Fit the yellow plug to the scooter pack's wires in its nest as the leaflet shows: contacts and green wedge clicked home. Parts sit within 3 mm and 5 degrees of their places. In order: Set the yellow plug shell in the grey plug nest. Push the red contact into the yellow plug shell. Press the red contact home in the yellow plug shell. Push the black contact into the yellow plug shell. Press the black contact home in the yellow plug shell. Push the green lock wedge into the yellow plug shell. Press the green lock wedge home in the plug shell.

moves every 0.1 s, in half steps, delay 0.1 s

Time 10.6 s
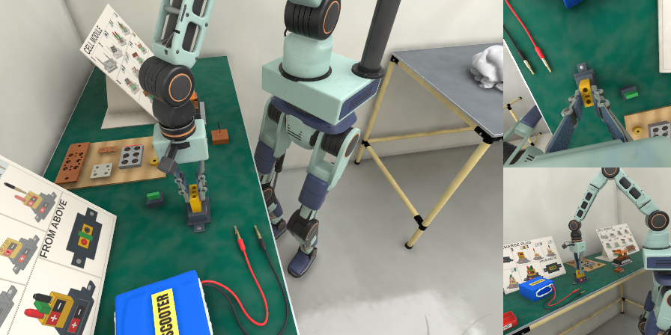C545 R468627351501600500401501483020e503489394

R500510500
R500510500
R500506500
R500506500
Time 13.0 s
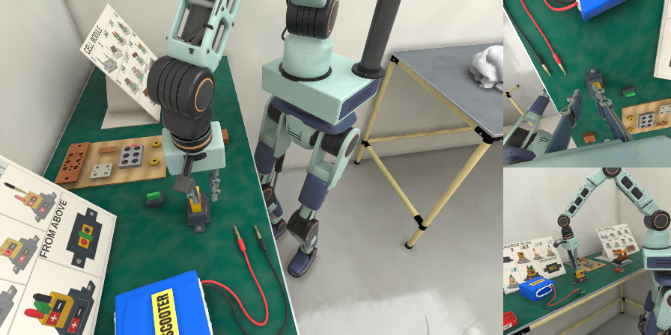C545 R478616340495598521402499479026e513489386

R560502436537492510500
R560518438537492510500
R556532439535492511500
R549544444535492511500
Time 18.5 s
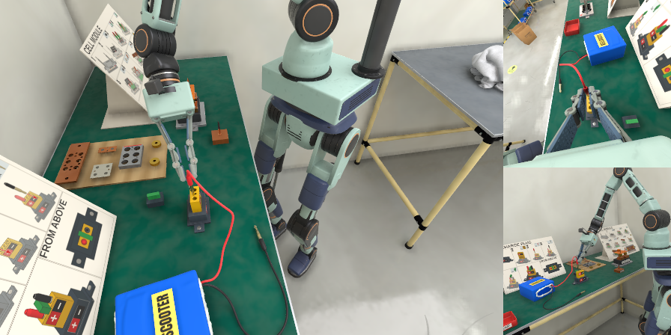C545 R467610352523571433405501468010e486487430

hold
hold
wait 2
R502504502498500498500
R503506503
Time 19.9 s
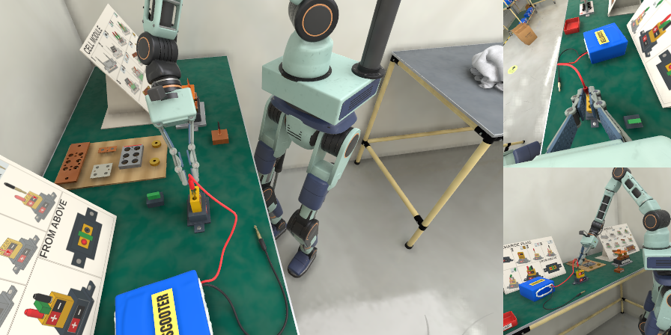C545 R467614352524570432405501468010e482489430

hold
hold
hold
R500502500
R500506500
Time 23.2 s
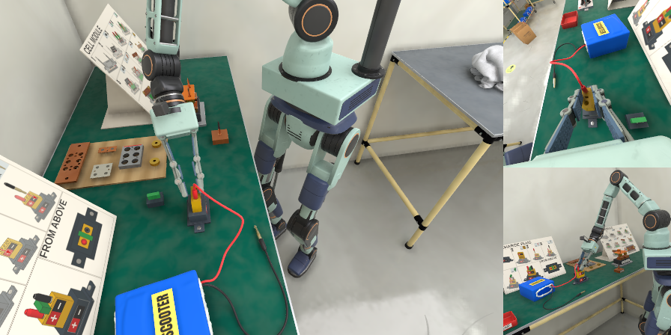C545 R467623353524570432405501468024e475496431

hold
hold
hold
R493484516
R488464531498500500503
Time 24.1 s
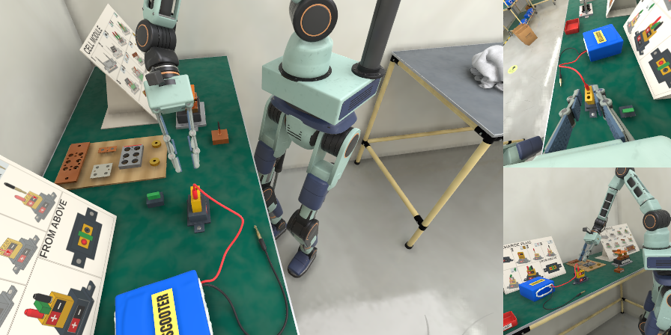C545 R465608360523569432405500468027e485486434

R551416452515500505500
R564436439529498510500
R571466433538498512500
R569488432542500513500
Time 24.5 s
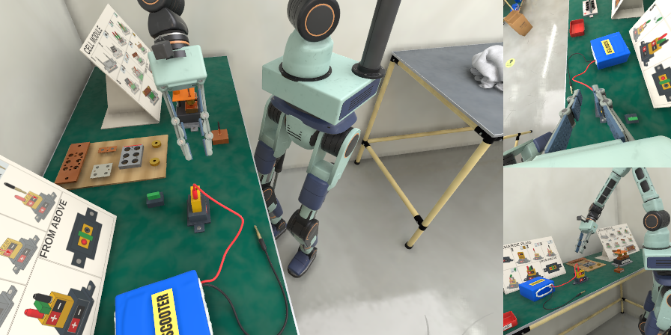C545 R477592349520581444405501468027e509474429

R567498432544500515500
R567498432543500517500
R569502434545500517500
R573504431547500516500
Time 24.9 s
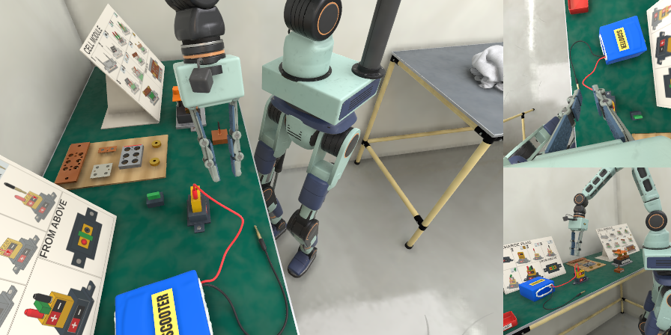C545 R493591332508597479406501467027e519474414

R566516436547502518500
R560532446549502520500
R548552457549500520500
R535572466549500520500
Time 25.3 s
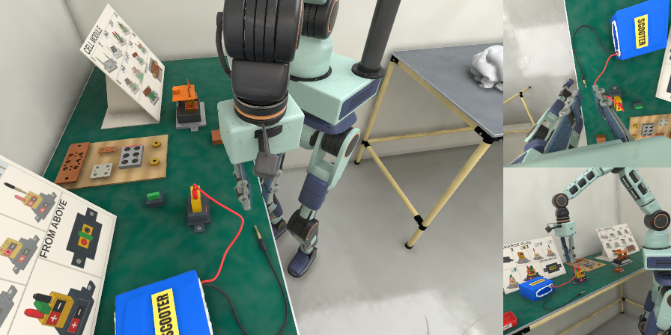C545 R505596321497599512405501468027e519483393

R526586478549500518500
R521598485549500518500
R514598489545498517500
R512592489540498516500
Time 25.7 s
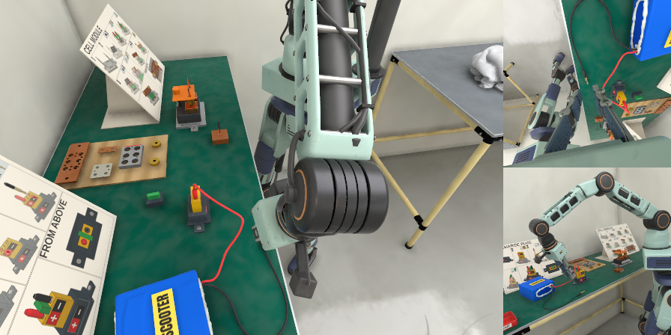C545 R511617316482584552406500467027e526519358

R507576496531500512500
R502564508523500509500
R497546515511500506500
R497530515504500501500
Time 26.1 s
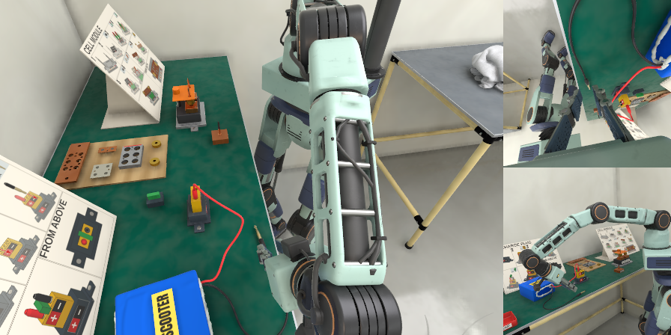C545 R512630316477571566405500467027e530542350

R496516511
hold
hold
hold
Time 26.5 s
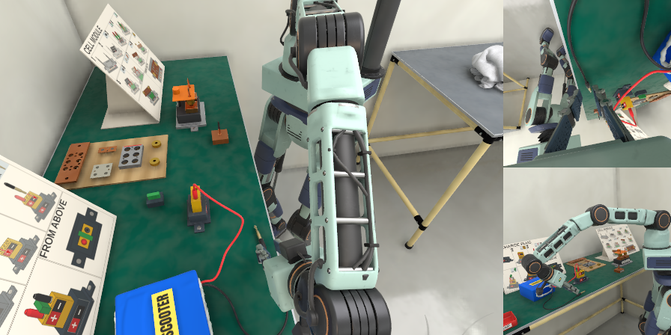C545 R511633318477571567405500467027e530544349

hold
hold
R494512511500498500492
R489524523500496502500
R486528528
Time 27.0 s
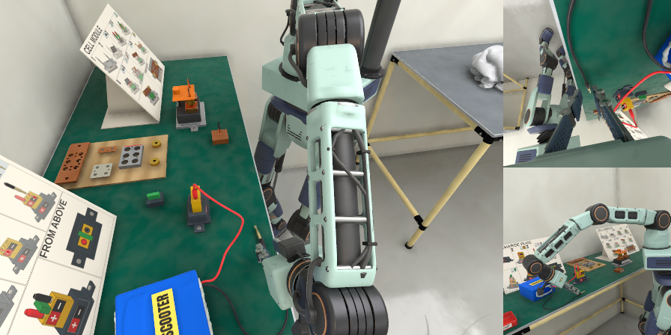C545 R510636321476570567406500466019e530542350

R489524523
R492520518
R496514511
R499506506
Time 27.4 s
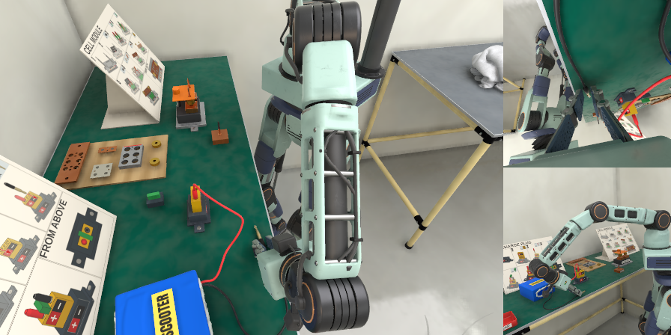C545 R508640325475570567406499466019e528541350

hold
R500500500
R500500500502500500481
hold
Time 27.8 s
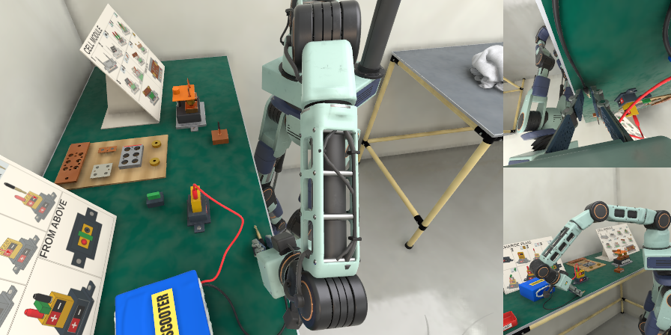C545 R508640325475570567406499466019e528540350

hold
hold
hold
hold
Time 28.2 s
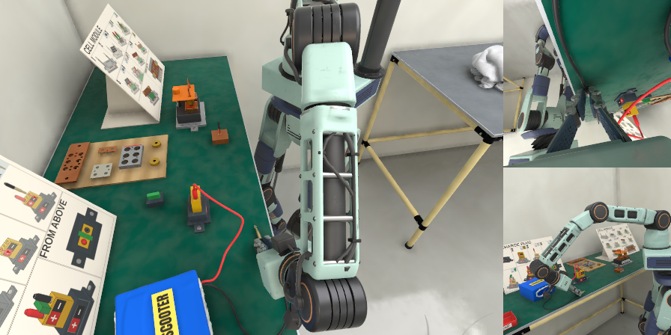C545 R508640325475570567406500466010e528541350

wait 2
R507478505491498496500
R515454513482498492500
R522438526470498484500
R524436536461498480500
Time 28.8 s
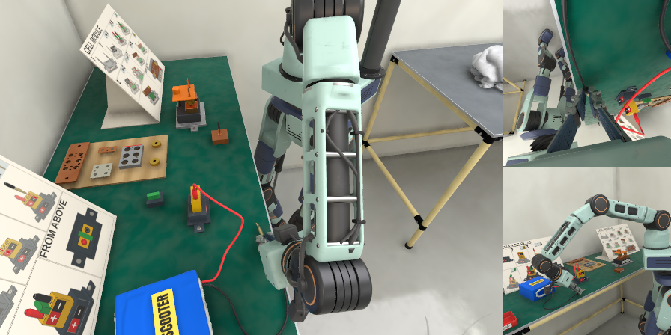C545 R510636326477575562407500465010e528530353

R512434544454496477500
R491438551454496475500
R468446552453496473500
R452452553453496471500
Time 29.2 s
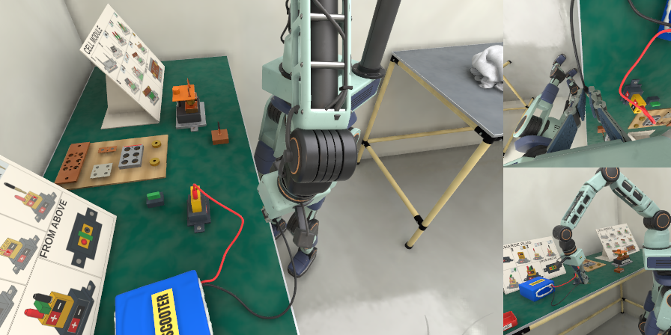C545 R512622335488594532408501461010e522495376

R443454556453496473500
R440456554454496475500e481442629
R441464548458496476500e492462604
R442468542461496480500e489478580
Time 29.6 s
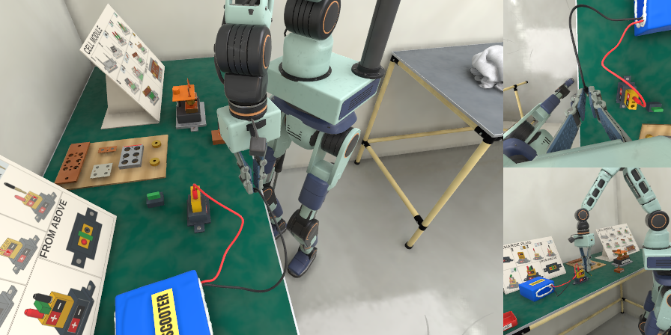C545 R501612348506600495410504457010e515477408

R436472537461496480500e478490566
R427478532459496480500e453504555
R419484524459494480500e423520550
R413492513459494480500e398536549
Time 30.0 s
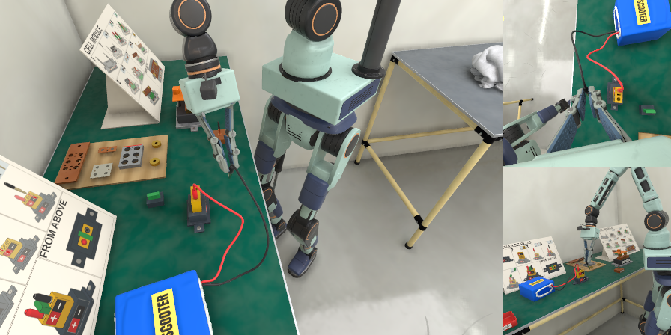C545 R487606356521591465411503454010e510475423

R411504505461496482500
R425516502470498486500
R445524500480500492500
R469524499489500496500
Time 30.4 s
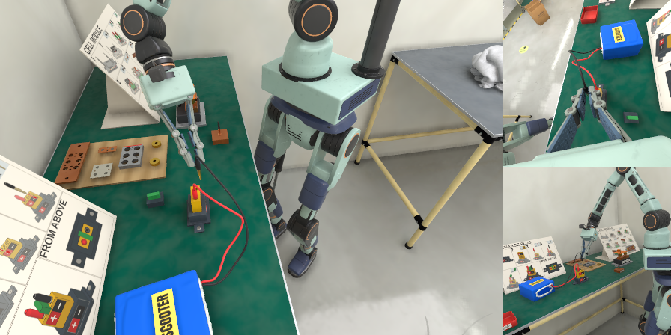C545 R469606358534575443413501450010e488485433

R490522500496500499500
R498514500
hold
hold
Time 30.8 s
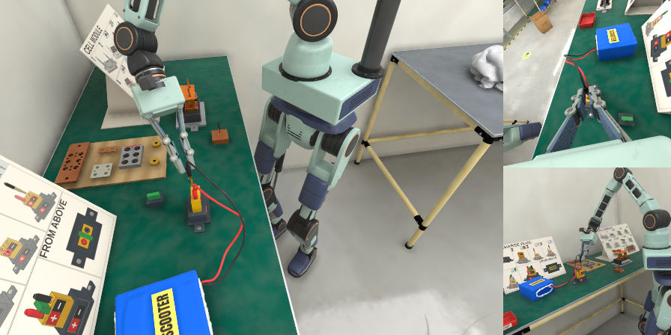C545 R464610358535571439413500450010e480490435

hold
hold
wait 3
R502502502500498502500
R504502501
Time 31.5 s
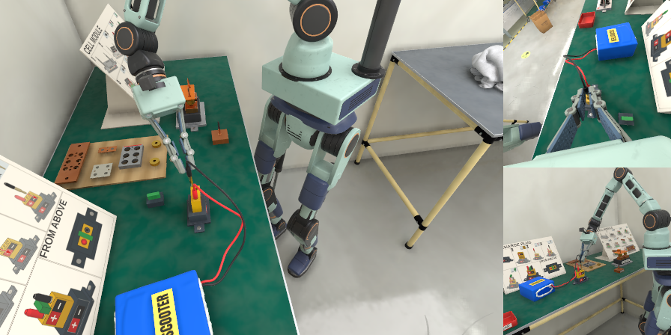C545 R465611358535571439413500450010e481490435

R506502501502498502500
R504504501502498502500
R502508502
R502510500
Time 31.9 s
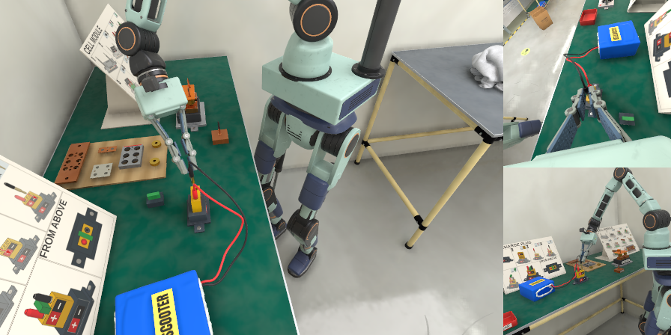C545 R466611359535572441414499449010e481490434

R500510500
R500510500
R498510500
R500510500
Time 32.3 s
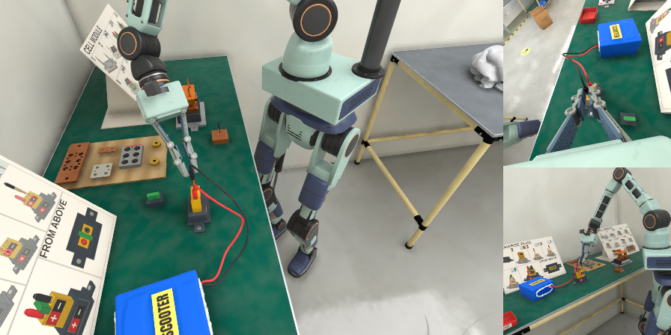C545 R466614358535572440414500449010e479491434

R500512500
R500512500
R498510500
R498510500
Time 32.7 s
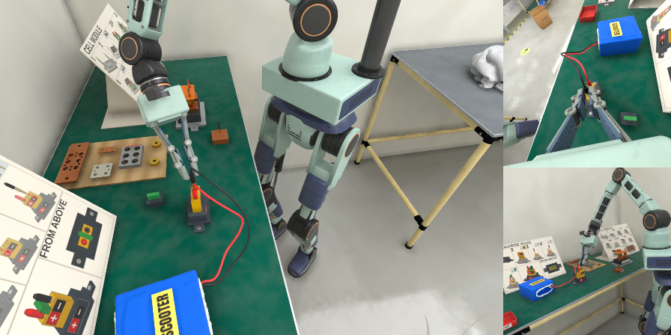C545 R466616358535572440414500449010e478493434

R498510500
R498510500
R498510500
R498510500
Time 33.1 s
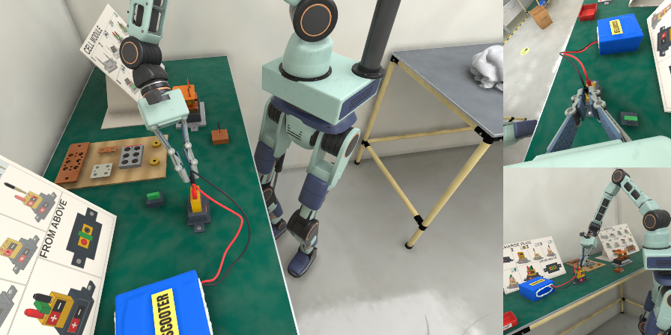C545 R465618358535572440414500449010e476494434

R500510500
R500512502
R500512502
R498510500
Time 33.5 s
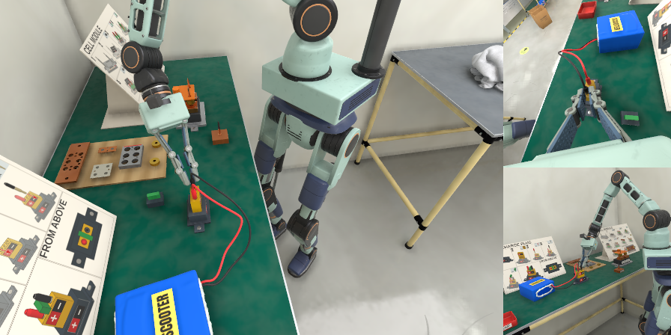C545 R465621358535572440414499449010e474496434

R498510500
R500510500
R500512502
R500516500
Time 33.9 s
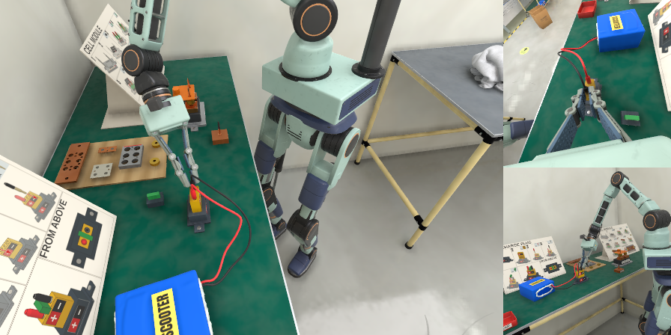C545 R465622358535572440414499449010e473497434

R500520500
R500518500
hold
R500512502
R500506502
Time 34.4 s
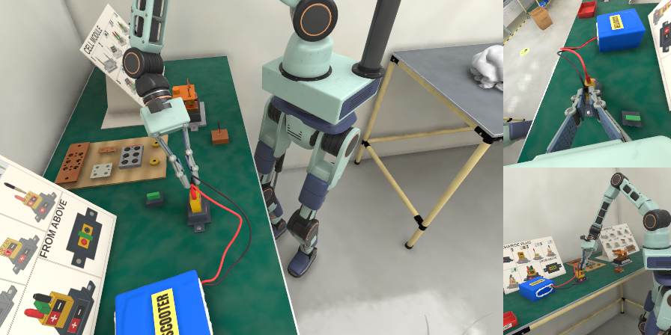C545 R465623358535571439414499449010e472499435

R500504500
hold
R500504502502500502500
hold
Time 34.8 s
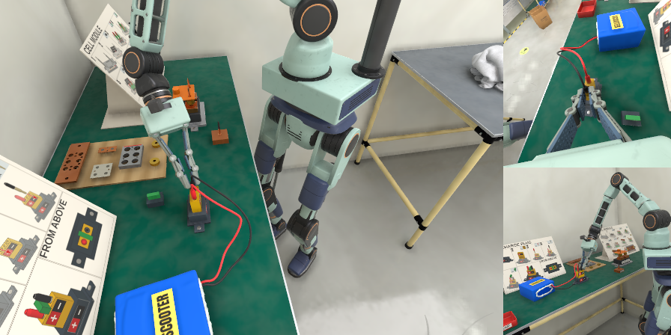C545 R465623358535572440414499449010e472498434

hold
R498502500502500502513
R498500500
hold
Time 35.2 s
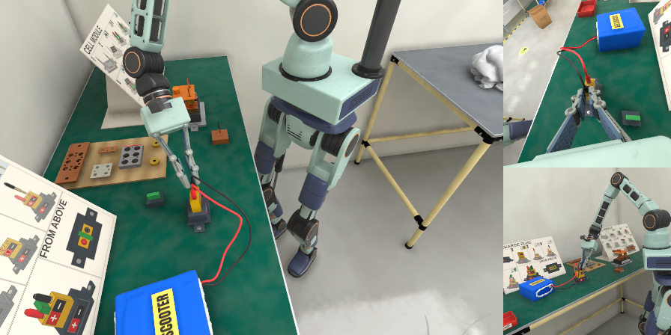C545 R465623358535572440414499449011e472498434

R502498500
hold
hold
hold
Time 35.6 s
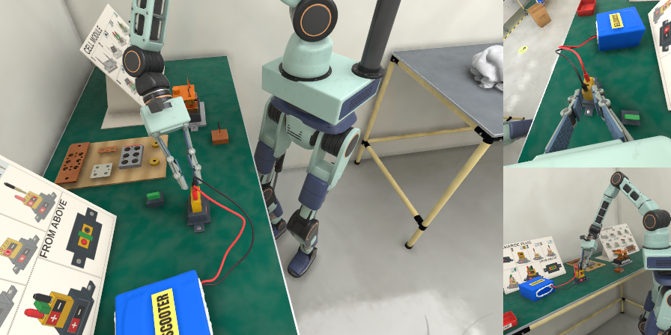C545 R465623358534573441414499449023e473497434

hold
R491482516500500498500
R478462529500502498505
R456454534505510497500
R439456528515518493500
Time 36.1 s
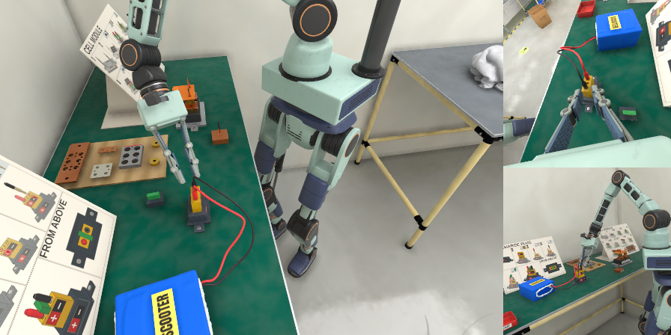C545 R463619362534572440414500450026e475495436

R426472508524528489500
R426492490530536487500
R433502482534542486500
R441504484536542486500
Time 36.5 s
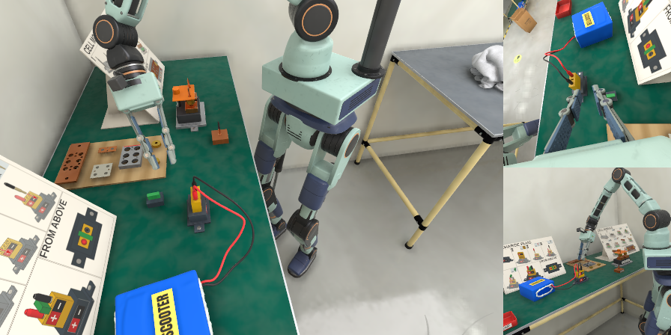C545 R446613364528581448405516474028e480492427

R448502485534542486500
R451502484534544486500
R456502485536544486500
R460502484536542486500
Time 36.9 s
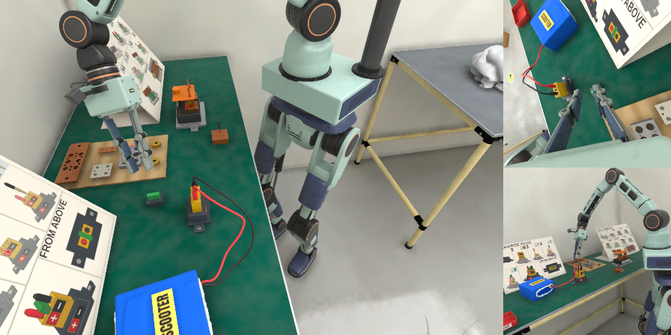C545 R436613362524589460404528506028e480494418

R462502486536542488500
R466504487536542488500
R471506488534542486500
R475508489534544486500
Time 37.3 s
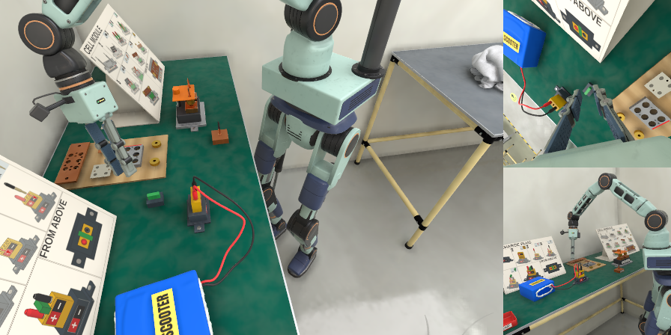C545 R427613359524595478415531543028e479500404

R481510490534544486500
R488514490536542486500
R497518495536542486500
R507522496534540486500
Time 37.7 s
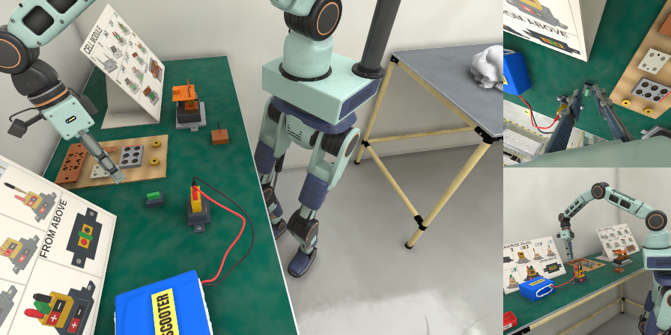C545 R423616357532595497442522578028e474517391

R514524497530538489500
R518526498526534490500
R518530500523528491500
R517532502519522492500
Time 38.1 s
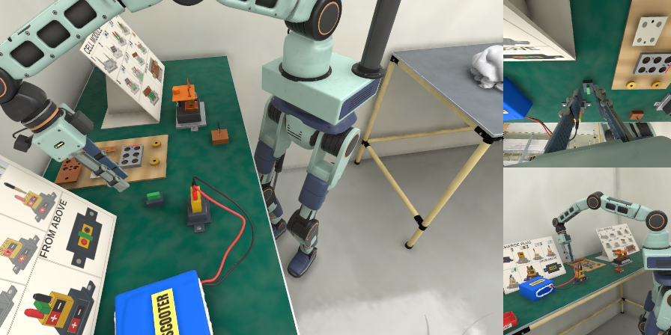C545 R426620356540592507464508593028e472526387

R517528502511514495500
R513522501
R506512501500502500500
hold
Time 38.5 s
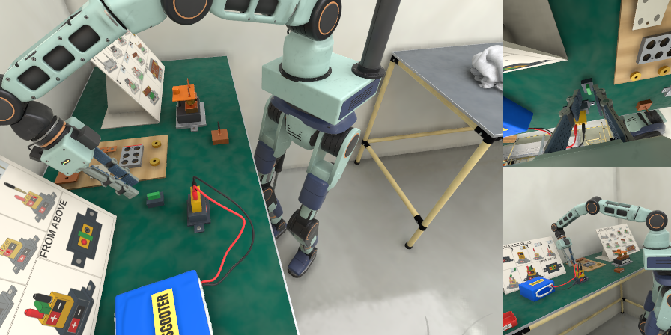C545 R429626356544589511475500597028e472532385

hold
R500500500500500500500
hold
R500500500
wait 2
R507514503500500500490
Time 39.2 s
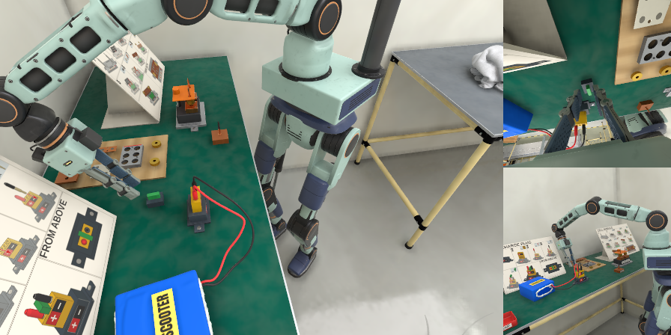C545 R429627357544589511476500597028e472532385

R511530506502500500500
R515534505e506508489
R515532505e507506486
R511524504
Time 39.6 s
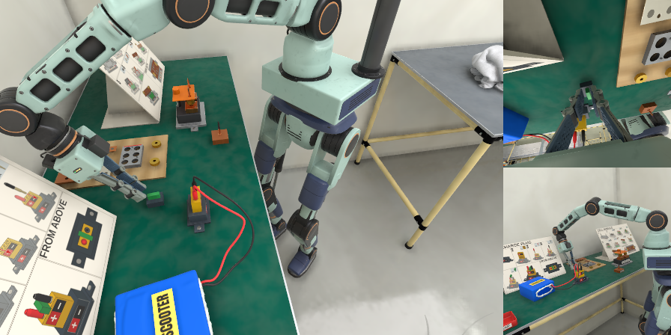C545 R432633357545589511476500597018e472533384

R507516503
R504508501
R502502500
hold
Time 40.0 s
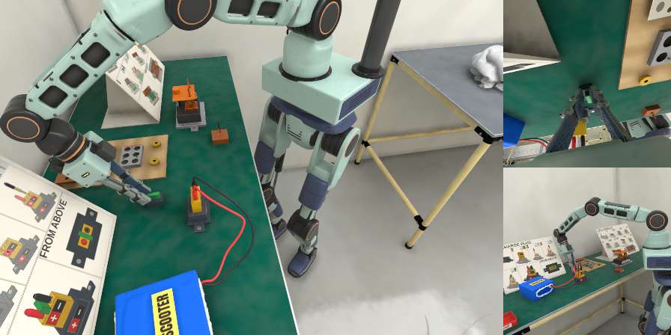C545 R433636358544589512476500597018e473533382

R500500500500500500482
R500500500
hold
hold
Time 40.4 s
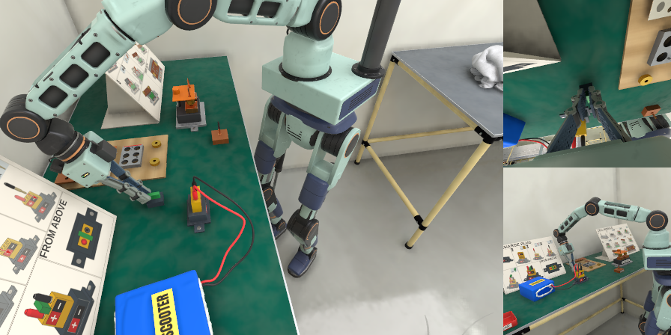C545 R433636358544589512476500597009e473533382

hold
hold
R502474498
R505448495
